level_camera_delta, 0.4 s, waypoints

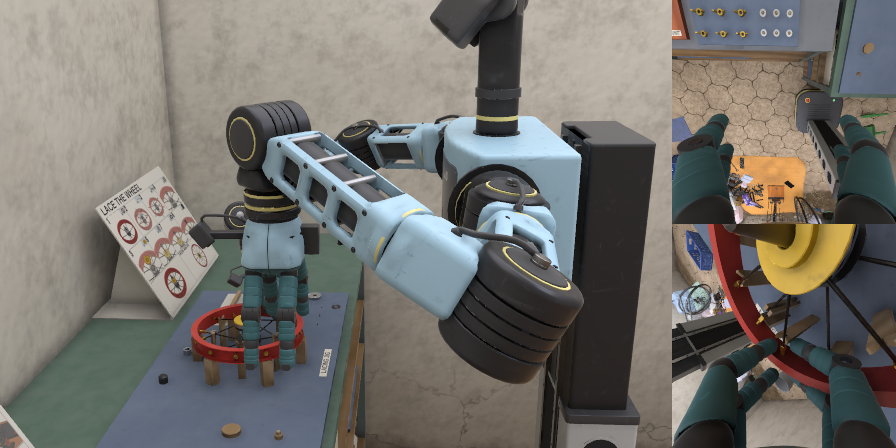R -98 596 1306, 49 79 -38, -51 61 61, 12, tips 18 -14 131, 19 14 131, -19 14 131, -19 -14 131. L -71 350 726, 0 100 0, 8 0 100, 112, tips 19 66 131, 19 -66 131, -19 -66 131, -19 66 131. Base. Camera 683, -1 30 95, 100 2 0

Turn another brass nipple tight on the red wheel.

R503495494541514517496t500503499i500495498m500495498r500505498 L500500500
